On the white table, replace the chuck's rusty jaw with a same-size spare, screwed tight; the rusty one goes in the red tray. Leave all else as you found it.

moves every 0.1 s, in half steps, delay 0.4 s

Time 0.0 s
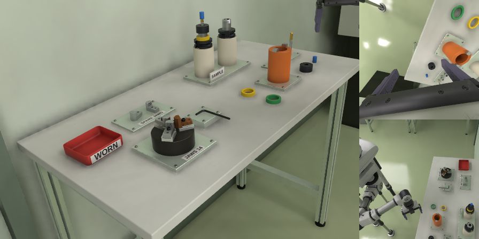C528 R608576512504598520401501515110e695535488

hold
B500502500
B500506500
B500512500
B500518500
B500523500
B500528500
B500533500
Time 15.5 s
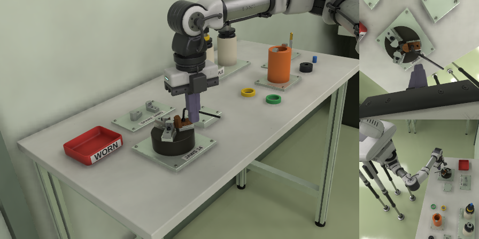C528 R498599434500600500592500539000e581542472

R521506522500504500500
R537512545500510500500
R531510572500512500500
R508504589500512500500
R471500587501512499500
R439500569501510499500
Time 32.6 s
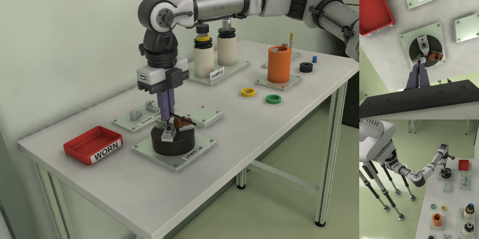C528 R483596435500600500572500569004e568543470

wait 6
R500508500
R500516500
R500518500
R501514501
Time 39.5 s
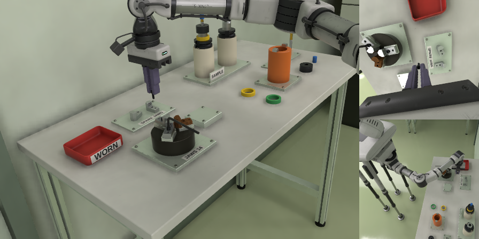C528 R471597473500600499422501563008e563550469

R488522519501490501500
R496510507
hold
hold
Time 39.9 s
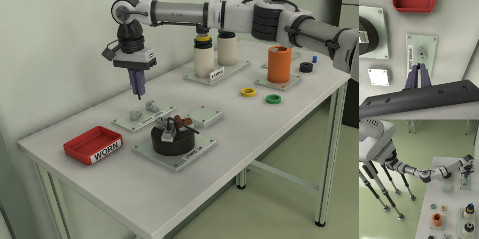C528 R460604486500600499409501542008e548553464

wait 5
R490514488500504500500
R482528475500506500500
R485536478
R494534492500502500500
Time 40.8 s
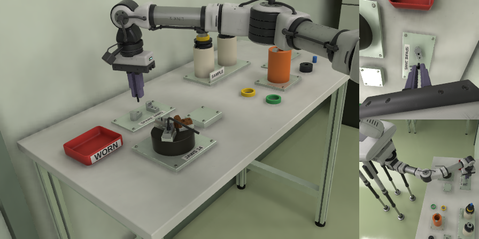C528 R459606488500600500408500540008e546554463

R499528499
R500520500
R500510500
hold
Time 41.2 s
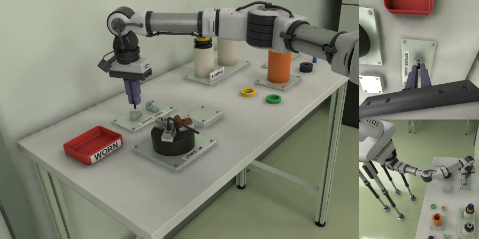C528 R457610484500600500409500542008e545557462

hold
R500506500
R500510500500500500513
R500508500
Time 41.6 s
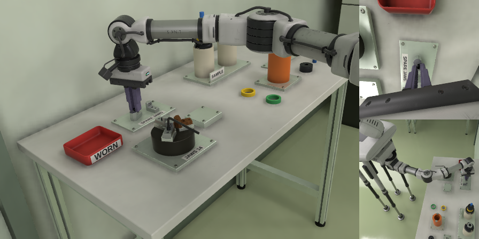C528 R456615484500600500410500543008e545559462

hold
hold
hold
hold
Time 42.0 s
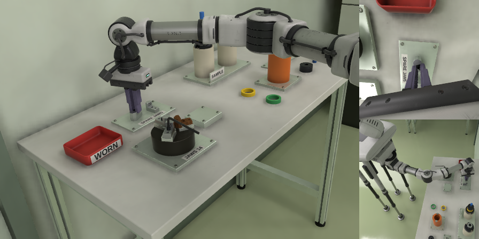C528 R456616484500600500410500543008e545559462

R505476494500506503500
R512452484499514504510
R527438468496526510500e559486527
R542438449494538516500
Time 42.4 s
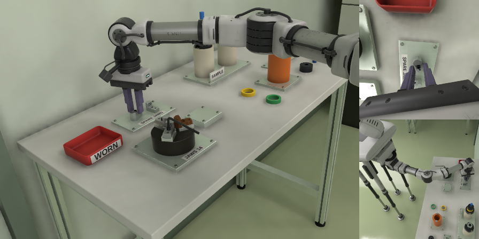C528 R456616484500600500410500543021e545560462

R553448437491544519500
R559462427488546519500
R563470422487546518500
R565472421485544516500
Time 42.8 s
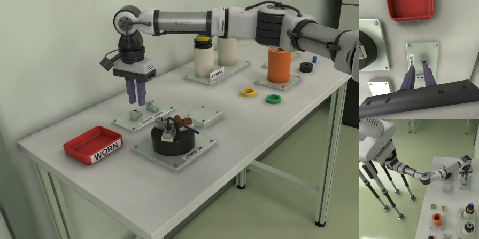C528 R461606479495600499416496555021e551557465

R563472422484544515500
R563474422481542515500
R562482427481538512500
R555496434483532512500
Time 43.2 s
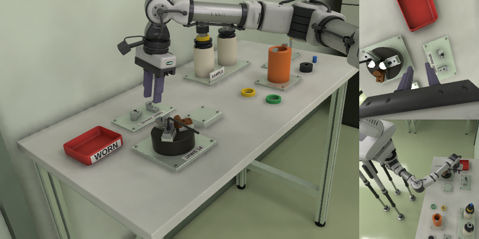C528 R474598464481598495439492579031e572558472

R536516455489520506500
R519532477
R507526490
hold
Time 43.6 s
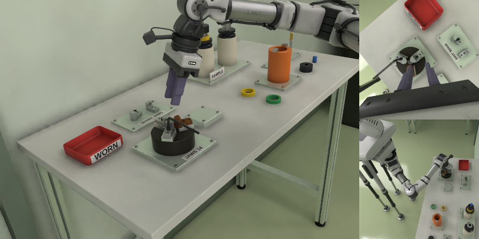C528 R487594449469595491466497594031e589561474

R500502500
hold
hold
hold
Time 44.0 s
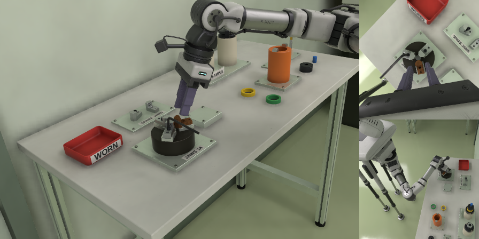C528 R491598445467594490471500596031e596565473

hold
R501514499
R501528499
R500534500
R500530500
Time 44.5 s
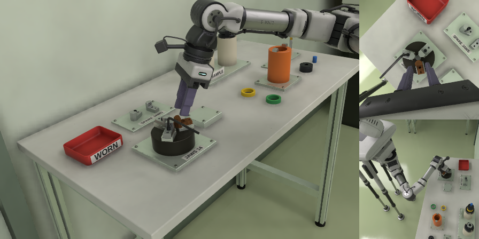C528 R491599445467594490471500596031e596565473

R500518500
R500506500
hold
R500500500500500500468
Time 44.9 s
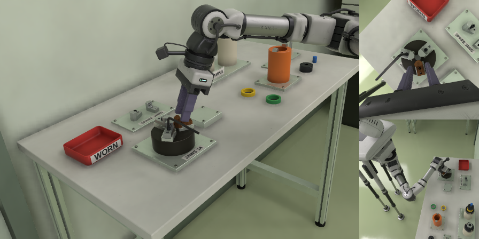C528 R491603445467594490471500596031e596567473

hold
hold
hold
hold
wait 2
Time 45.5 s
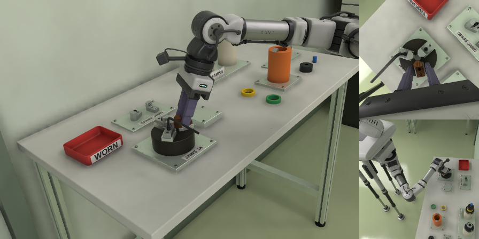C528 R491606445467594490471500596031e597569473

hold
R497476500
R492450500
R475430501500504500500
R456432500500510500500
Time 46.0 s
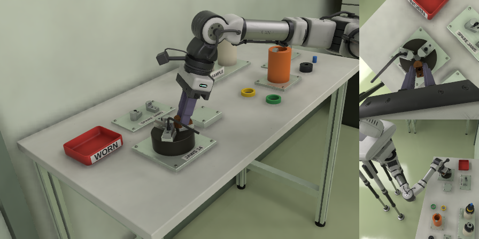C528 R491606445467594490471500596020e597568473

R431462501501520499500
R412498503501528499500
R401518504501532499500
R400522505500534500500
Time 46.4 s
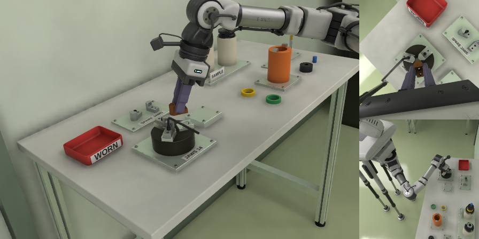C528 R487595445467594491473500596020e593563474

R401524504500534500500
R401524504501534501500
R401524504503534503500
R404526504503534503500
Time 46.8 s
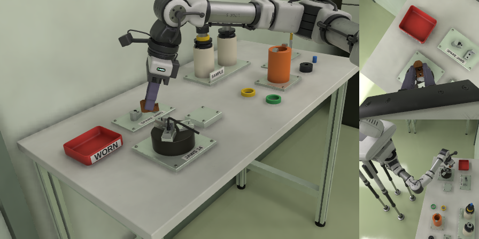C528 R469594445468595497493500600020e576557473

R410530504502532504500
R421534503502530504500
R445536504500522503500
R468532503501514501500
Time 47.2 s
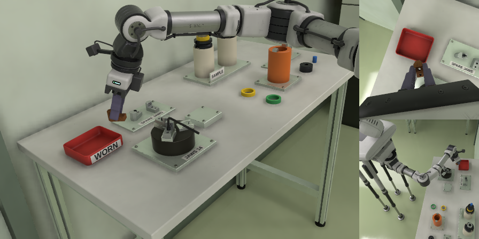C528 R448599445468595506517500598020e556556467

R485520502
R494508500
hold
hold
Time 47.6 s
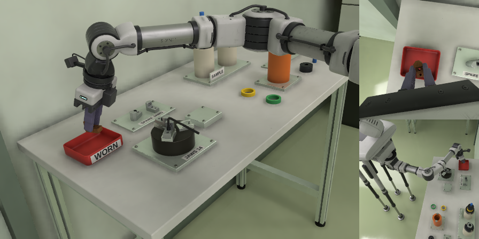C528 R434606446469594512535500594020e541557460

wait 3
R500522500
R500542503
R500548503e503534500
R500538503e503528500
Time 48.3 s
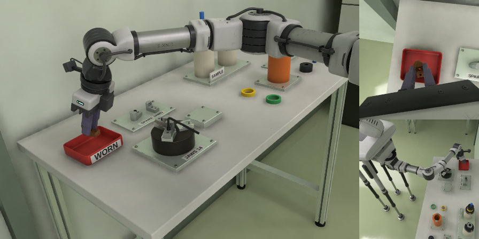C528 R433608446469594513537500593020e540558459

R500530500
R500522500
hold
R500506500
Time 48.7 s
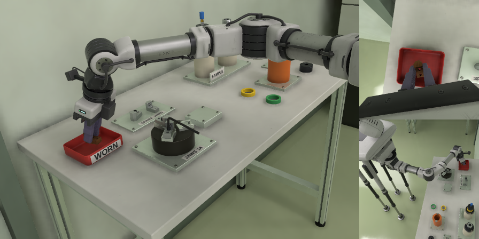C528 R432615446469594513537500593020e540562459

R500506500500500500500
hold
R500506500500500500511
hold
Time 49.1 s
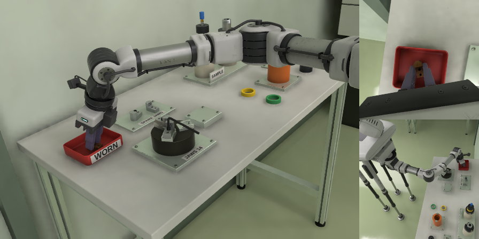C528 R432619446468594513537500593020e540565459

hold
hold
hold
hold
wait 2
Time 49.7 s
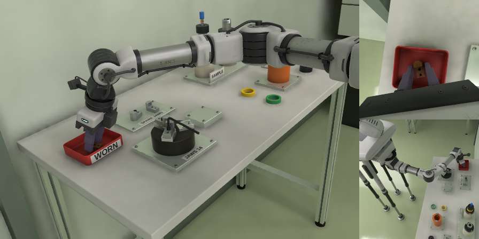C528 R432620446468594513537500593031e540565459

R501476501501498499500
R505452507503490497500
R514436521507468490500
R526438537511446480500
R535448554512432475500
R544466565510424474500
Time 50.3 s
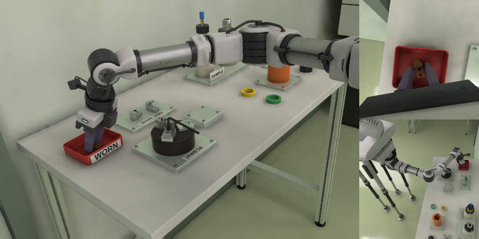C528 R432618446469594513536499593031e540564459

R548484575510422474500
R553494579509420476500
R554502583505420477500
R553506581502420477500
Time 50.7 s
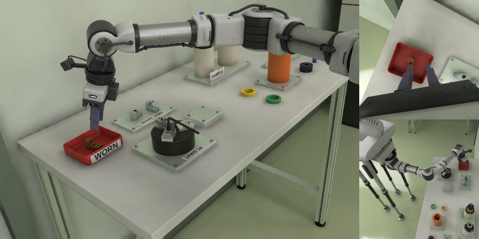C528 R437606453476596510502491600031e541556460

R548518575499424480500
R541528562498432482500
R531534543498450487500
R516532523498468493500
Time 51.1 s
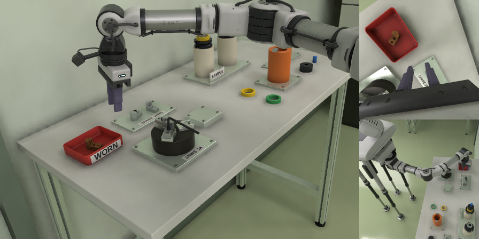C528 R448603470488599505446489583031e545553462

R508522512500484497500
hold
hold
hold
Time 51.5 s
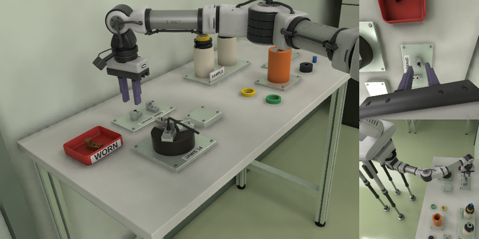C528 R456608483498600500413498549031e545554462

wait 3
R498516493500498500500
R495532487500496500500
R497540489
R498534496500498500500
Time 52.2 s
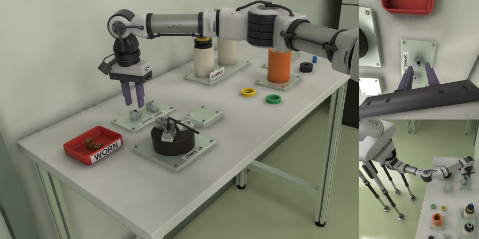C528 R457611484500600500410500543031e545556462

R500522500
hold
hold
R500500500500500500469
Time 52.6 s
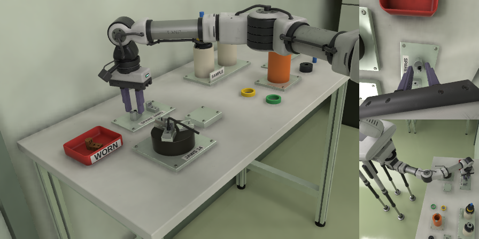C528 R456616482500600500409500541031e545558462

hold
hold
hold
hold
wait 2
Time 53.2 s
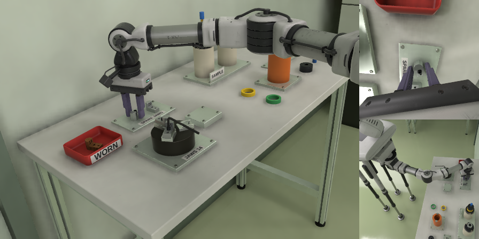C528 R456619482500600500409500541031e545560462

hold
R505472494500508500500
R512444487500516500500
R524422474500528500500e535470516
R537418458500540500500
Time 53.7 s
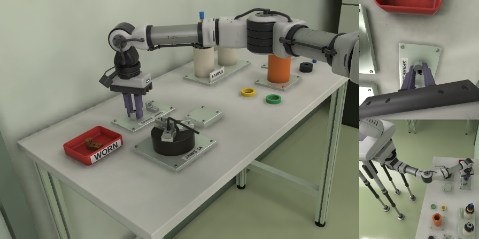C528 R456619482500600500409500541020e545560462

R550428446500548500500
R562446432499548501500
R568460424497546500500
R570468421497546500500
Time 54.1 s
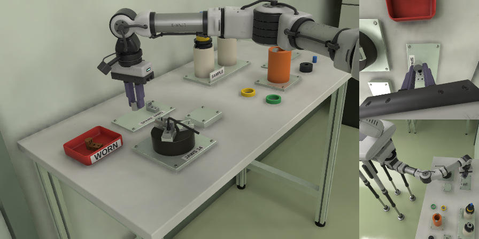C528 R461605477500600501418499558020e551554465

R570470421499546499500
R572474422499546499500
R565488427497540500500
R557506435497532500500
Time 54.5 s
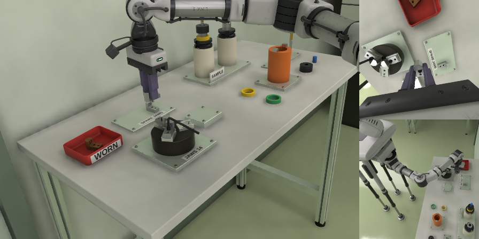C528 R473597464499600501439499579020e562550469

R538526456499518499500
R519538477
R505528491
R501512499
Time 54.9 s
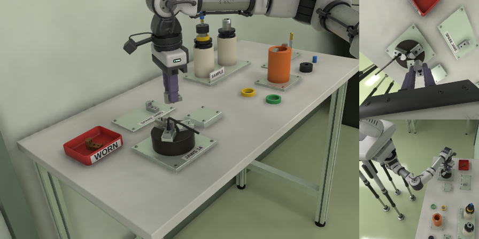C528 R489593448499600501468499595020e576547472

hold
hold
hold
hold
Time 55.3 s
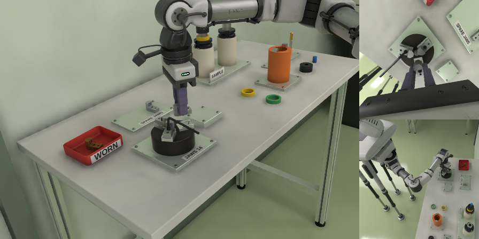C528 R491599445500600500470500596020e577549473

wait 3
R500514497
R500530497500502500500
R500532497
R499522499
R500518500
R500516500
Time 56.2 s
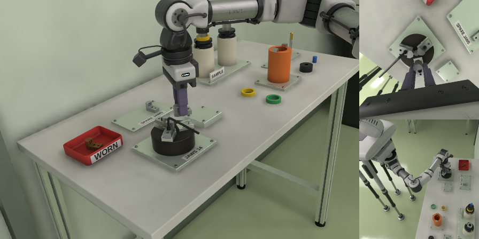C528 R491600445500600500470500596020e578550473

hold
hold
R500502500500500500510
R500502500500500500509
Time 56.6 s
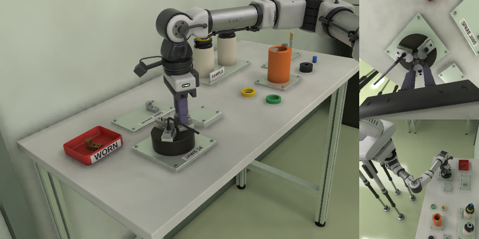C528 R491606445500600500471500596020e578553473

hold
hold
hold
hold
hold
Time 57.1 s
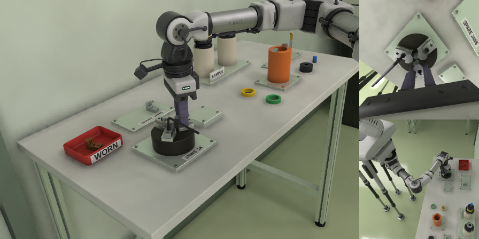C528 R491606445500600500471500596022e577553473

hold
R500474500
R499450499500502500489
R495436493500518500500
R491442489500536500500
R487462482500558500500
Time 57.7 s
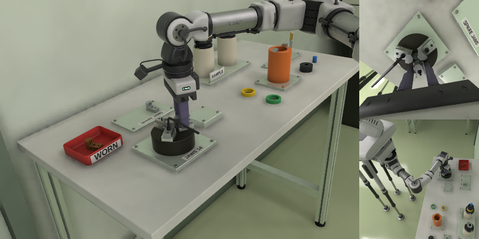C528 R491607445500600500471500596029e577553473

R484484477499572501500
R482494475499578501500
R481496477500578500500
R482496478500574500500e477486492
